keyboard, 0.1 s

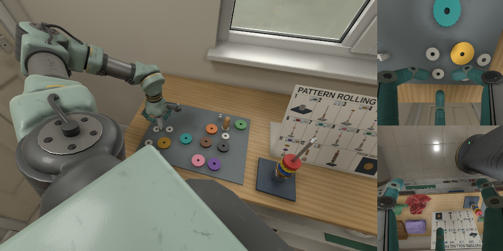R 536 231 -131, 0 100 0, -67 0 74, 142, tips 0 -82 147, 71 41 147, -71 41 147. L -126 620 488, 0 100 0, 26 0 -96, 43, tips 0 30 132, 26 -15 133, -25 -15 132. Base. Head 48 52. Camera 696, 0 79 61, 100 0 0

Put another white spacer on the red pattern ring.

L> a4 f7 w2
